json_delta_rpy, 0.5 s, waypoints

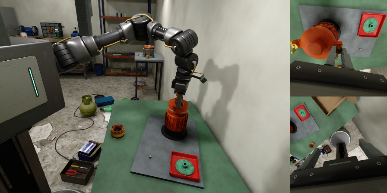R 452 -64 1354, 0 0 -100, 0 -100 0, 110. L 556 448 1014, 0 0 -100, 3 -100 0, 17. Base. Camera 647 -216 1372, -33 83 -45, 92 39 4

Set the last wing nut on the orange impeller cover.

{"right": {"position": {"x": -0.1, "y": 0.2, "z": 0.0}}, "left": {"position": {"x": 0.3, "y": 0.4, "z": -5.4}, "grip": 0.00}}
